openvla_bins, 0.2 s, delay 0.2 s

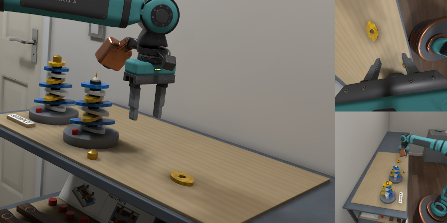R -50 4 1097, -12 96 24, -76 7 -64, 58. Base. Camera 417, 11 -97 -23

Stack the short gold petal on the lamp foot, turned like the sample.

150 154 133 127 136 129 134 128 128 128
